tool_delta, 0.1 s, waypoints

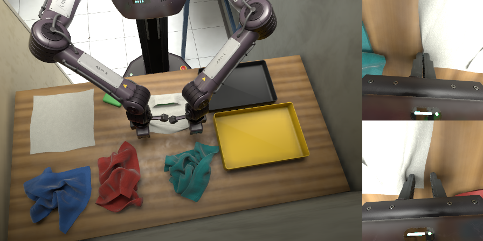R -118 998 302, 0 100 0, 15 0 -99, 30. L 81 999 321, 0 100 0, -15 0 99, 2. Base. Camera 1012, 3 94 33, 100 -3 0

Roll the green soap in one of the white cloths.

R500503501501500500500 L499501503500499500503 B500500500
